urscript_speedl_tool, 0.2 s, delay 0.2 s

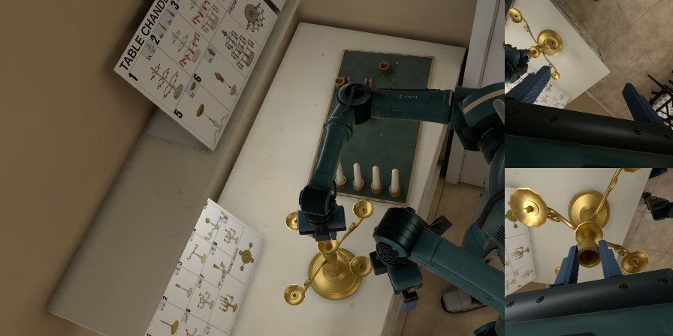R -95 1332 548, 0 100 0, 100 0 2, 30. L 52 1045 341, 0 100 0, 22 0 -98, 110. Base. Camera 1626, -18 85 49, 98 21 0

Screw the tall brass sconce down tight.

speedl(in_tool([0.000, 0.002, 0.000, 0.00, 0.00, 0.01]), a=5) # right
rq_move(156) # right
speedl(in_tool([0.000, 0.000, 0.000, 0.00, 0.00, 0.00]), a=5) # left
rq_move(0) # left
set_base([0.000, 0.000, 0.00])
